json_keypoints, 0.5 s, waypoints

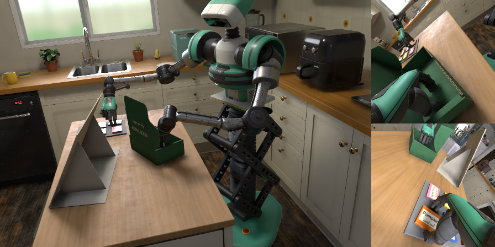R 516 -414 882, 1 1 -100, 50 87 1, 60, tips 15 9 124, 23 84 126, 6 84 125, -10 40 66, -21 40 60. L 490 58 879, 7 2 -100, 4 100 2, 27, tips 15 -26 124, 23 -67 125, 6 -67 125, -10 -41 66, -22 -40 59. Base. Camera 1056 1147 1516, -50 -78 -39, -82 56 -8
{"right": {"points": [514.8, -415.3, 1002.3, 495.8, -448.7, 881.8, 535.6, -379.7, 882.7], "thumb": [14.8, 9.2, 124.1], "index": [23.4, 83.9, 125.7], "middle": [6.0, 83.7, 125.3], "ring": [-9.7, 39.8, 65.8], "little": [-21.1, 39.5, 59.5]}, "left": {"points": [480.9, 56.3, 998.2, 490.5, 81.4, 878.9, 488.6, 34.9, 878.1], "thumb": [15.0, -25.9, 124.4], "index": [23.4, -67.5, 125.2], "middle": [6.4, -67.3, 125.2], "ring": [-10.3, -40.6, 66.2], "little": [-21.7, -39.5, 59.3]}, "base": [0.0, 0.0, 0.000]}

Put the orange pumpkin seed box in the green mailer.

{"right": {"points": [515.5, -414.8, 1000.8, 499.6, -442.4, 880.5, 532.5, -385.4, 881.1], "thumb": [14.9, 15.4, 124.0], "index": [23.9, 79.6, 125.6], "middle": [6.1, 78.9, 125.2], "ring": [-9.8, 39.7, 65.7], "little": [-21.8, 39.6, 59.0]}, "left": {"points": [480.9, 55.8, 991.1, 490.6, 83.8, 872.2, 488.5, 34.3, 870.7], "thumb": [14.7, -26.3, 124.8], "index": [25.1, -73.1, 127.3], "middle": [5.9, -67.1, 124.7], "ring": [-10.3, -40.6, 66.0], "little": [-21.6, -39.5, 58.6]}, "base": [0.0, 0.1, 0.000]}
